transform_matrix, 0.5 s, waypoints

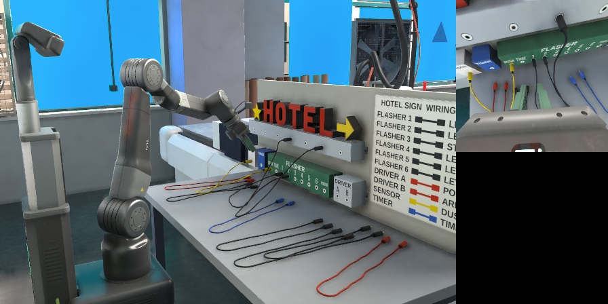R 608 178 1036, 57 -8 -82, -14 -99 0, 21. Base. Camera -210 -1261 1383, 44 87 -21, 89 -45 -2
matrix: 0.814 -0.136 0.565 0.608 -0.111 -0.991 -0.079 0.178 0.571 0.001 -0.821 1.036; gripper: 0.021
base: 0.000 0.000 0.000

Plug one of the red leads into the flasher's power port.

matrix: 0.803 -0.196 0.563 0.630 -0.161 -0.981 -0.110 0.291 0.574 -0.002 -0.819 0.937
